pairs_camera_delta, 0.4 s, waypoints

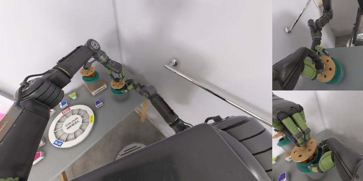R -89 -24 657, -83 30 47, 4 -82 58, 41, tips 23 9 124, 19 85 126, 7 44 72, -10 40 64, -21 40 58. L -123 -73 596, 0 60 80, -98 -15 11, 24, tips 16 -25 124, 24 -64 125, 7 -64 126, -10 -43 56, -22 -42 51. Base. Camera 608, 0 -61 -79

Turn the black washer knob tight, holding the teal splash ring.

R: position x=+0 y=+11 z=+11 rotation rx=-1.6 ry=+1.2 rz=-0.8 grip=-2 thumb thumb_x=-8 thumb_y=+1 thumb_z=+0 index index_x=-4 index_y=+0 index_z=+0 middle middle_x=+0 middle_y=+0 middle_z=+0 ring ring_x=+0 ring_y=+0 ring_z=+0 little little_x=+0 little_y=+0 little_z=+0 | L: position x=-1 y=+0 z=+1 rotation rx=-0.6 ry=-3.4 rz=-4.3 grip=+7 thumb thumb_x=+0 thumb_y=+5 thumb_z=+0 index index_x=+0 index_y=-5 index_z=+0 middle middle_x=+0 middle_y=-5 middle_z=+0 ring ring_x=+0 ring_y=+0 ring_z=+0 little little_x=+0 little_y=+0 little_z=+0 | base forward=+0 left=+0 turn_left=+0.0
